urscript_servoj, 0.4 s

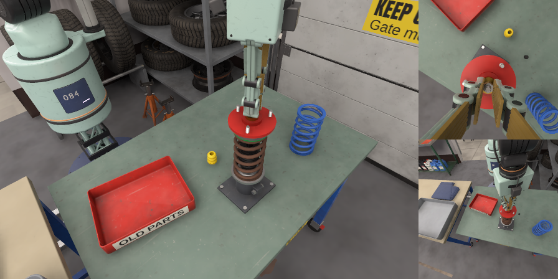R joints -16 41 86 0 53 -11, 860 236 327, 0 0 -100, -45 89 0, 16. Torso joints 151. Camera 1141 -109 665, -56 43 -71, 66 75 -6
servoj([-0.2769, 0.7218, 1.5043, 0.0018, 0.9164, -0.1901])
rq_move(232)
set_torso([0.151])

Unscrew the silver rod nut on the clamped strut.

servoj([-0.2771, 0.7222, 1.5031, 0.0013, 0.9183, -0.8540])
rq_move(243)
